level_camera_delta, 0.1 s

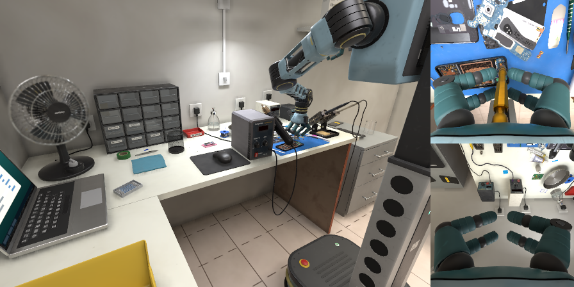R 575 45 1218, -26 82 51, -89 0 -46, 13, tips 19 -15 109, 19 15 109, -19 15 109, -19 -14 109. L 429 426 1088, 0 100 0, 92 0 39, 12, tips 19 14 109, 19 -14 109, -19 -14 109, -19 15 109. Base. Camera 1214, -1 39 92, 100 2 0

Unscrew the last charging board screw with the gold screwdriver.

R500500500t500500500i500500501m500500500r500499501 L487502499499576500500t500500500i500500499m500500500r500500500 B500500500
